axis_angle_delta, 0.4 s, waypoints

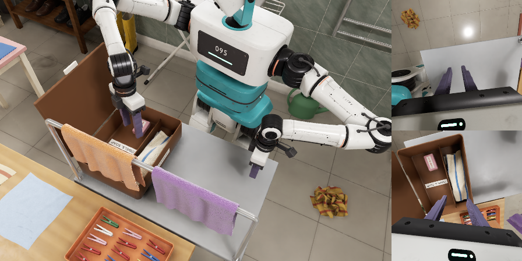R 484 -111 245, 6 6 -100, 17 98 7, 63. L 279 284 112, 0 0 -100, 98 21 0, 30. Base. Camera 868 425 1066, -50 -35 -79, -62 79 4

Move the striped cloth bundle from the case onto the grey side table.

right position: -3.7 1.9 -10.9; rotation: -0.10 0.12 0.99 22.4; gripper: 6.8
left position: 0.0 0.0 0.0
base: 0.0 0.0 0.0
